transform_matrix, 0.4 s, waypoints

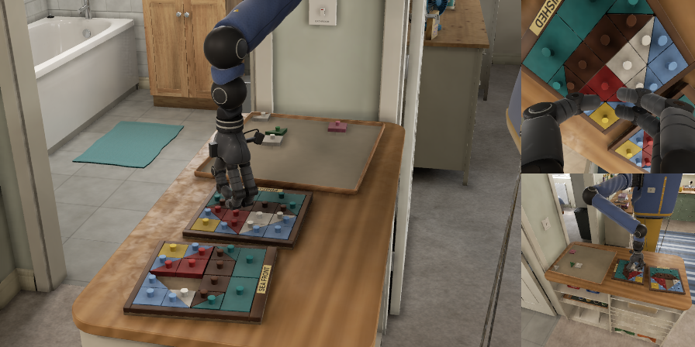R 738 -142 61, 1 0 -100, -61 79 0, 22, tips 0 -23 158, 15 22 160, -15 22 160. Base. Camera 439 1244 777, 15 -90 -42, -99 -16 -2
matrix: -0.794 -0.608 0.010 0.738 -0.608 0.794 0.004 -0.142 -0.010 -0.003 -1.000 0.061; gripper: 0.022; thumb: 0.000 -0.023 0.158; index: 0.015 0.022 0.160; middle: -0.015 0.022 0.160
base: 0.000 0.000 0.000

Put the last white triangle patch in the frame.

matrix: -0.899 -0.438 0.007 0.746 -0.438 0.899 -0.002 -0.296 -0.005 -0.005 -1.000 0.059
